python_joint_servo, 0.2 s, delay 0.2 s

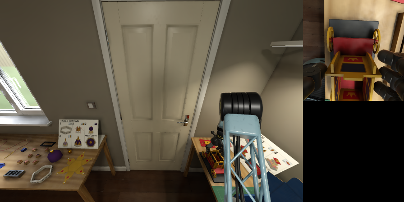R joints -1 43 -20 100 20 40 45, 725 -160 135, 0 -1 -100, 27 -96 1, 85, tips 0 -56 176, 30 48 178, 0 53 178, -30 47 178. Torso joints 543. Base. Camera 29 226 941, 85 23 -47, 25 -97 0
arm.servo_j([-0.019, 0.753, -0.343, 1.749, 0.349, 0.697, 0.788])
arm.gripper.move(0.085)
arm.move_thumb(0.000, -0.056, 0.176)
arm.move_index(0.030, 0.048, 0.178)
arm.move_middle(0.000, 0.053, 0.178)
arm.move_ring(-0.030, 0.047, 0.178)
torso.move(0.543)
base.move(0.000, 0.000, 0.000)

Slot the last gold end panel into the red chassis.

arm.servo_j([-0.019, 0.753, -0.342, 1.749, 0.350, 0.694, 0.788])
arm.gripper.move(0.095)
arm.move_thumb(0.000, -0.062, 0.176)
arm.move_index(0.030, 0.054, 0.178)
arm.move_middle(0.000, 0.059, 0.178)
arm.move_ring(-0.030, 0.054, 0.178)
